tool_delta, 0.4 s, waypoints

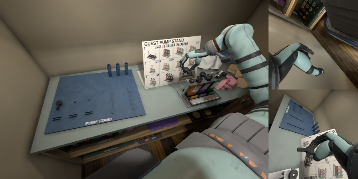R 281 338 424, -1 100 -1, -92 -1 38, 22, tips 13 21 104, 19 56 105, 5 56 105. L -271 864 -264, 5 85 -53, 41 -50 -76, 39, tips 13 -4 104, 12 -75 105, 6 -36 62. Base. Head -31 46. Camera 1391, 4 77 63, 100 -5 0

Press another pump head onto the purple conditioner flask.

R424371486501499498485t503528489i498485495m499487494 L500500500500500500501t500500500i500500500m500500500 B500500500
